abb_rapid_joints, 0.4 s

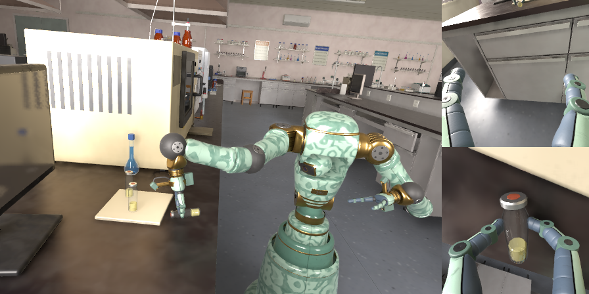R joints 93 17 62 46 -51 -112 99, 489 -427 14, 11 19 -98, -87 -46 -19, 16, tips 0 -13 96, 0 14 96. L joints 5 44 -2 144 -92 48 -136, 319 66 29, 38 -91 -18, -90 -32 -28, 83, tips 0 50 96, 0 -49 97. Torso joints 227. Camera 1127 -261 391, -95 -12 -28, -15 99 8
T_ROB_R: MoveAbsJ [93.3,16.8,61.7,45.7,-51.2,-111.6,98.5], vmax, fine, tool0;
T_ROB_R: g_MoveTo 16.4;
T_ROB_R: Set_thumb [0.0,-13.5,95.7];
T_ROB_R: Set_index [0.0,13.8,96.4];
T_ROB_L: MoveAbsJ [4.7,44.4,-1.5,144.4,-91.8,47.5,-135.6], vmax, fine, tool0;
T_ROB_L: g_MoveTo 83.2;
T_ROB_L: Set_thumb [0.0,49.7,96.4];
T_ROB_L: Set_index [0.0,-49.4,96.7];
Set_torso [227.2];

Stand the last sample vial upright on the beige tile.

T_ROB_R: MoveAbsJ [94.4,17.2,61.1,45.2,-51.6,-112.4,98.8], vmax, fine, tool0;
T_ROB_R: g_MoveTo 1.8;
T_ROB_R: Set_thumb [0.0,-0.1,90.0];
T_ROB_R: Set_index [0.0,-5.5,87.7];
